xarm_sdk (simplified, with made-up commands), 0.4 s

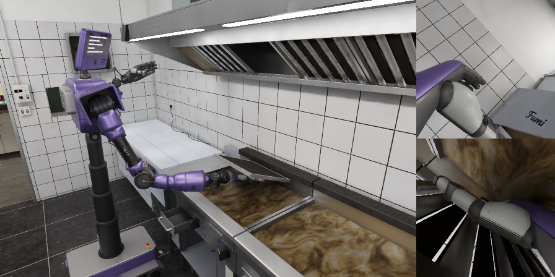R 954 -674 1079, 80 3 60, 60 -3 -80, 104, tips 199 82 108, 36 212 198, 6 211 199, -22 208 196, -54 204 162. L 656 436 1711, 61 -77 16, -70 -63 -34, 168, tips 26 18 216, 37 -182 218, 7 -183 219, -22 -184 213, -49 -181 180. Camera -252 -1957 1845, 51 80 -32, 84 -55 -3
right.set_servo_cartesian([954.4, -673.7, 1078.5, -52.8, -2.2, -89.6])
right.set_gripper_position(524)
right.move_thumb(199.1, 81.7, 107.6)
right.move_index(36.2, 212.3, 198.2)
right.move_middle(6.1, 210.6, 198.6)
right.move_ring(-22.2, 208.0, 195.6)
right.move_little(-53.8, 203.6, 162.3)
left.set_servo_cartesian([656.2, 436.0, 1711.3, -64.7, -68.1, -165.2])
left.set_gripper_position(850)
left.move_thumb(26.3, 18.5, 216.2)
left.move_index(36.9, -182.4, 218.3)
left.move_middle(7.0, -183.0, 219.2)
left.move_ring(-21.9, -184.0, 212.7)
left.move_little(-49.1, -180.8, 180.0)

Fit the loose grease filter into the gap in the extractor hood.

right.set_servo_cartesian([956.0, -675.0, 1076.9, -45.0, -0.5, -89.7])
right.set_gripper_position(426)
right.move_thumb(202.2, 88.6, 92.3)
right.move_index(36.6, 206.7, 201.3)
right.move_middle(6.4, 202.0, 202.7)
right.move_ring(-22.1, 207.8, 195.7)
right.move_little(-54.8, 203.6, 162.3)
left.set_servo_cartesian([655.8, 437.1, 1711.2, -64.3, -67.9, -165.6])
